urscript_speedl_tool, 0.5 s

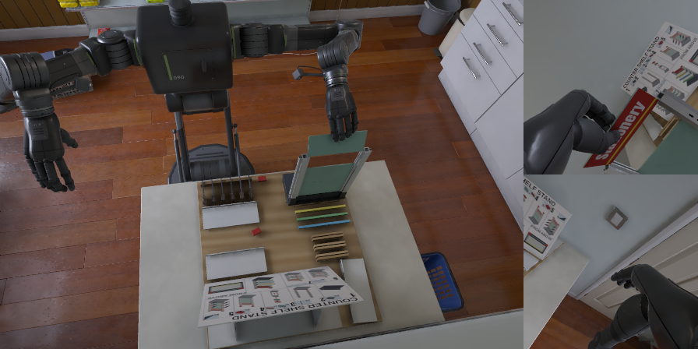R -422 702 401, 0 100 0, 15 0 -99, 96, tips 15 -12 123, 21 106 124, 4 106 125, -13 107 122, -28 104 102. L 250 773 554, 27 86 -42, 13 40 91, 0, tips 16 -40 124, 21 -54 126, 5 -51 126, -13 -47 122, -28 -49 109. Base. Camera 1981, 4 88 48, 100 -4 0

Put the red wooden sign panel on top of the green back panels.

speedl(in_tool([0.000, 0.001, 0.000, 0.00, 0.00, 0.00]), a=5) # right
rq_move(0) # right
set_thumb([0.000, 0.000, 0.000]) # right
set_index([0.000, 0.000, 0.000]) # right
set_middle([0.000, 0.000, 0.000]) # right
set_ring([0.000, 0.000, 0.000]) # right
set_little([0.000, 0.000, 0.000]) # right
speedl(in_tool([-0.004, -0.024, 0.009, -0.41, 0.11, 0.10]), a=5) # left
rq_move(255) # left
set_thumb([-0.002, 0.001, 0.000]) # left
set_index([0.000, 0.002, -0.001]) # left
set_middle([0.000, 0.000, -0.002]) # left
set_ring([0.000, 0.000, 0.000]) # left
set_little([0.000, 0.000, 0.000]) # left
set_base([0.000, 0.000, 0.000])
